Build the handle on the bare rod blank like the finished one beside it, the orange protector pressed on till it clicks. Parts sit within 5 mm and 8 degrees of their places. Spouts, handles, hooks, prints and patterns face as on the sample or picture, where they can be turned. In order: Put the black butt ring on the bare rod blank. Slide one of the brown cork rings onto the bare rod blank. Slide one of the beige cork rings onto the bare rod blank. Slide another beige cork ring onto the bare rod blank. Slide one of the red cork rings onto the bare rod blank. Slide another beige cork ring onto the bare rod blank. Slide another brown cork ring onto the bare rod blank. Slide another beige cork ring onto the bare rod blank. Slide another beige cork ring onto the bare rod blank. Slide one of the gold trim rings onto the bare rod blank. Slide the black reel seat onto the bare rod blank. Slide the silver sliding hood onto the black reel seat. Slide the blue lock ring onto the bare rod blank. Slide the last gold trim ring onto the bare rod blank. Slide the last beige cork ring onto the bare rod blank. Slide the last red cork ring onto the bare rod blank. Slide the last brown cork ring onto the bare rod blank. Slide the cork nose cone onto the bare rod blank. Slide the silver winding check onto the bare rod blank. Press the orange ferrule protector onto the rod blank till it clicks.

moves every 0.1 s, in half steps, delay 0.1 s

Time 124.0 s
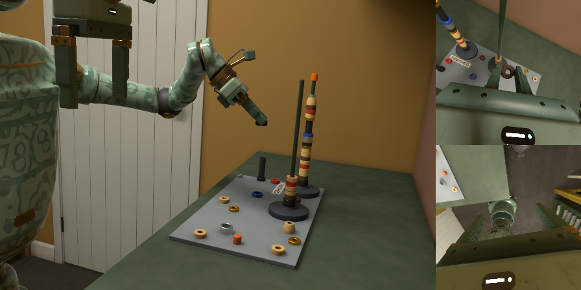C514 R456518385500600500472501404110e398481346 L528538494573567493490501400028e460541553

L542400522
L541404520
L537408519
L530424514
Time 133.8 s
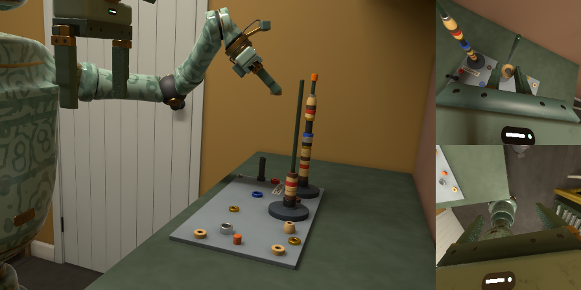C514 R456518385500600500472501404110e398481346 L536520502572569493489500401027e464529550

L520446493
L510472497
L503490500
hold
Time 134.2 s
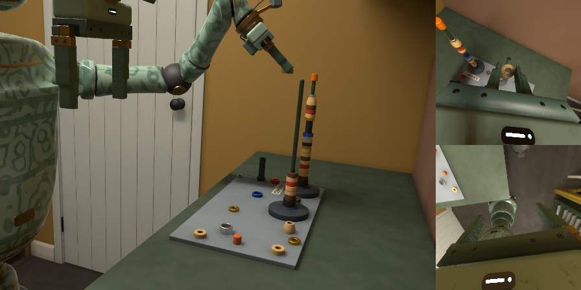C514 R456518384500600500472501404110e398481346 L541508501573568493490500401027e467522542

hold
hold
L517500499
L536500496
L543504495499500498500
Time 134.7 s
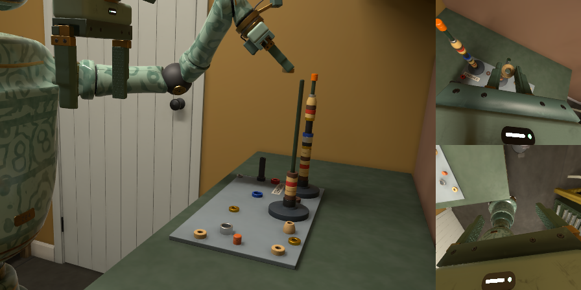C514 R456518385500600501472501404110e398481346 L542508501573568493490500401027e467522542

L539508496
L526512499
L510512499
L500514500
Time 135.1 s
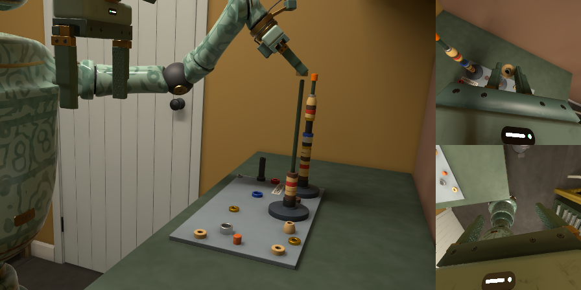C514 R456518384500600501472501404110e398481346 L550510500573568492489500401027e469521537

L498512501
L498508501
hold
L500502500
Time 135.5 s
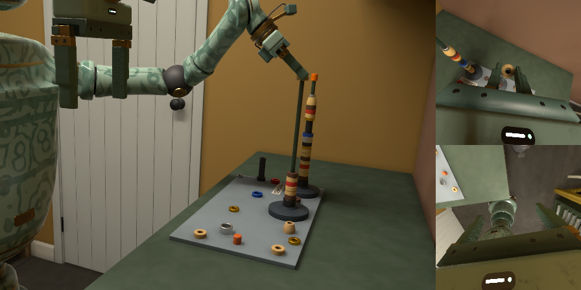C514 R456518384500600501472501404110e398481346 L551512500573567492489500401027e468523538

hold
L500502500
L498512501
L498526501
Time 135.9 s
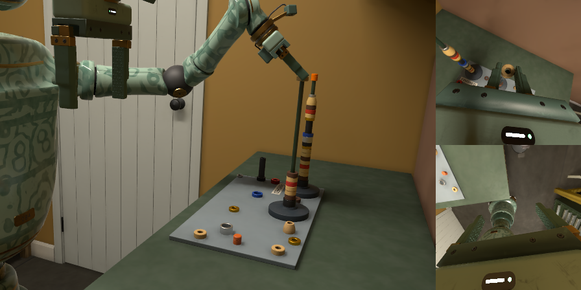C514 R456518384500600501472501404110e398481346 L551513500573568492490500401027e468524538

L501552502
L501576502
L501602502
L501616502
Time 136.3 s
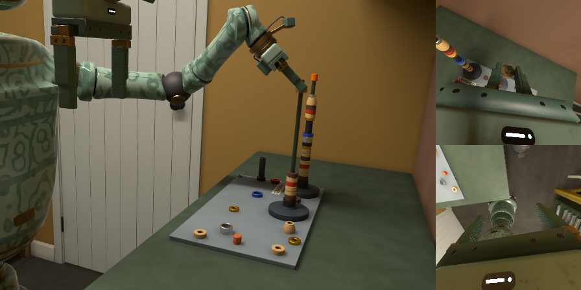C514 R456518384500600501472501404110e398481346 L551522500574567492490500401027e467529541

L501624502e478570521
L498624501
L498626501
L500624500
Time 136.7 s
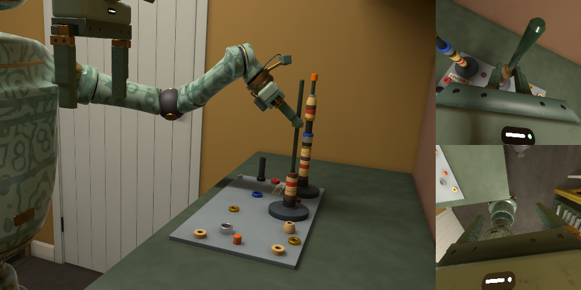C514 R456518384500600501472501404110e398481346 L551548500574567492490500401026e462545547

L500612500
L501594502
L501570502501500504500
L501546502
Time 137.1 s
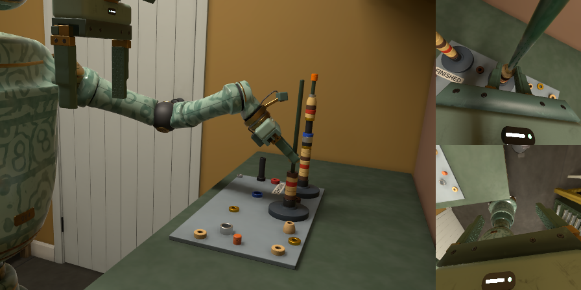C514 R456518385500600501472501404110e398481346 L551567500574567492489500401026e458552548

L501524502
hold
hold
hold
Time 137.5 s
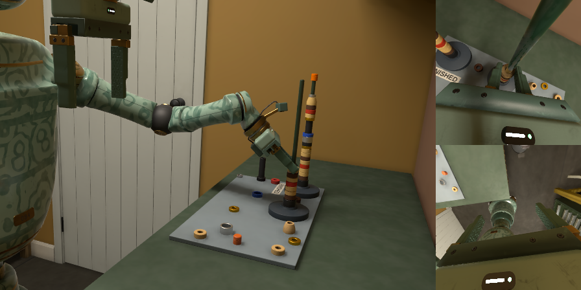C514 R456518384500600501472501404110e398481346 L551571500573568493489500401026e458553548

L500506500500500503520
L500500500
hold
L494492500
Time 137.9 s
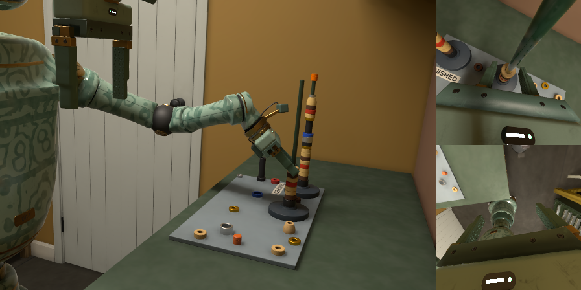C514 R457518385500600501472501404110e398481346 L551572500572569493489500401046e458553548

L476490494
L457486484500498500500
L445490460
L443498433500498500500
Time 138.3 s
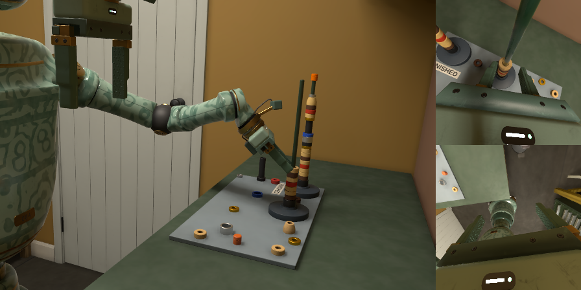C514 R456518385500600501472501404110e398481346 L545570497573568493490500400046e457553550

L451512411500498500500
L463522403
L474530401500498500500
L483536402
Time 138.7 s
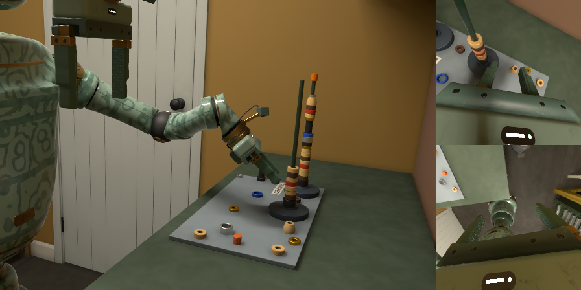C514 R456518384500600501472501404110e398481346 L536573479573568494491500400046e459557542

L489542400502500499500
L491546403500502497500
L495546407
L499548415499504498500
